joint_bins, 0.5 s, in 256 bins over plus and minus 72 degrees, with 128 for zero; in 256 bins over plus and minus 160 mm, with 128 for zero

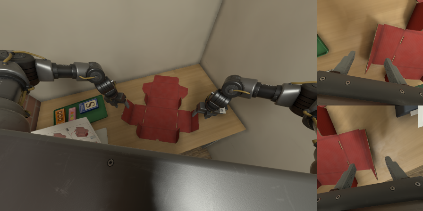R joints 70 35 -101 100 -62 -16 -29, 458 -203 890, 0 16 -99, -1 -99 -16, 72. L joints 75 45 -110 99 -54 -9 -40, 460 295 889, 0 -16 -99, -1 -99 16, 72. Torso joints 886. Base. Head 8 60. Camera 115 9 1565, 49 7 -87, 14 -99 0

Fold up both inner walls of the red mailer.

120 117 124 113 131 121 125 167 121 116 122 116 132 121 130 166 128 128 128 128 128 128
